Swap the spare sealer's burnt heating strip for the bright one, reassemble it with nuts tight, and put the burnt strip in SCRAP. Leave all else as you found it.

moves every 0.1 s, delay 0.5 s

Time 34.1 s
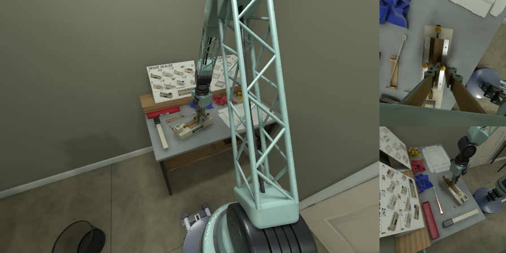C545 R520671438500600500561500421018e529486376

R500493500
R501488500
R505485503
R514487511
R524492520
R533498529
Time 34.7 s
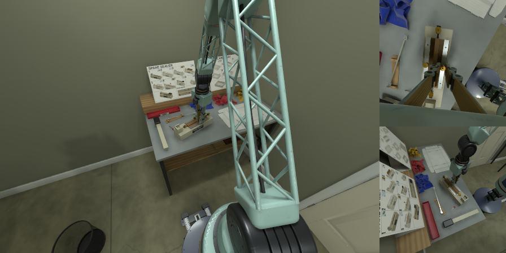C545 R520669438500600500561500421018e529485375

R540501534
R543502536
R543503535
R540510533
R537518530
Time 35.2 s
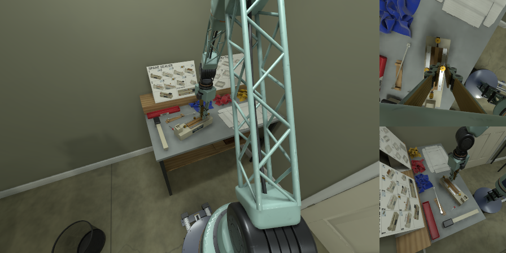C545 R530663446500600500561500421018e536485375

R528528523
R519535515
R509538508
R503535503502500499500
R499529500
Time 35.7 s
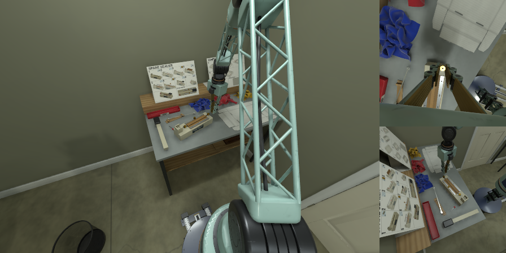C545 R551668464499600498561499421018e550496386

R499523499
R499514500
R499507500
R499503499
hold
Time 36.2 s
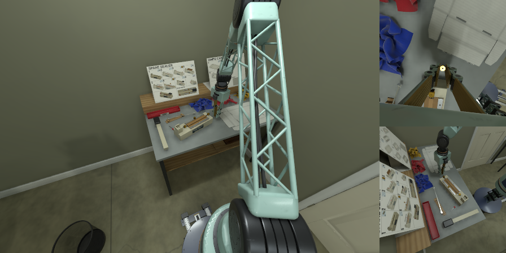C545 R557686468500600499561499421018e553509395

hold
hold
R500500500500500500510
R500500500500500500509
hold
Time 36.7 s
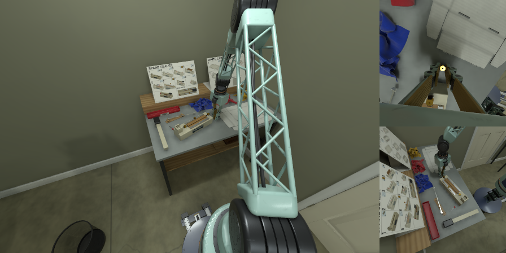C545 R557690468500600500561500421018e553511397

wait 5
R500497500
R500491500
R498481499500501500500
R495471498500503500500
R490462496500505500500
R485458494499507500500
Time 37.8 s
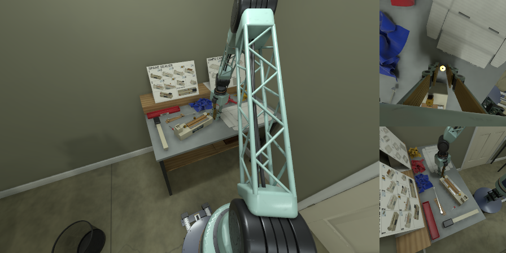C545 R557690468500600500561500421027e553511397

R477462491499511500500
R469471489499516500500
R460485485499520500500
R454494482499523500500
R451499481499524501500
